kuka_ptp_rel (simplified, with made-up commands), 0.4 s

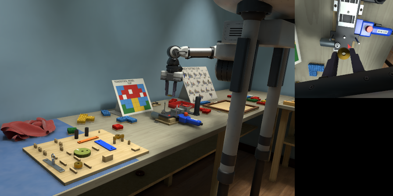R joints 75 100 -87 130 -80 86 120, 601 -60 160, 0 0 -100, -91 -42 0, 28. Torso joints 616. Base. Camera -254 925 397, 71 -68 -20, -68 -73 7

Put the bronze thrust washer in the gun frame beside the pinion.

PTP_REL {A1 0.67, A2 -3.51, A3 -7.88, A4 -0.01, A5 -7.64, A6 -4.01, A7 -0.24}
GRIP(0.0)
